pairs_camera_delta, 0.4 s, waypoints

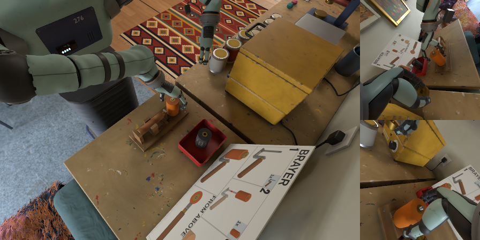R -28 -65 668, -4 48 88, 94 31 -12, 67, tips 13 -1 104, 18 79 105, 4 79 106. L 83 -232 679, -4 48 88, 1 -88 48, 21, tips 12 -22 105, 18 -56 105, 3 -55 105. Base. Camera 644, 4 -48 -88

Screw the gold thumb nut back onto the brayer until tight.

R: position x=-30 y=+5 z=-48 rotation rx=+10.7 ry=+2.7 rz=+0.6 grip=-14 thumb thumb_x=+0 thumb_y=+9 thumb_z=+0 index index_x=+0 index_y=-9 index_z=+0 middle middle_x=+0 middle_y=-8 middle_z=+0 | L: position x=-18 y=+21 z=-13 rotation rx=+1.2 ry=-9.2 rz=-16.9 grip=-15 thumb thumb_x=+0 thumb_y=-10 thumb_z=-2 index index_x=-1 index_y=+5 index_z=-1 middle middle_x=+0 middle_y=+5 middle_z=-2 | base forward=+0 left=+0 turn_left=+0.0
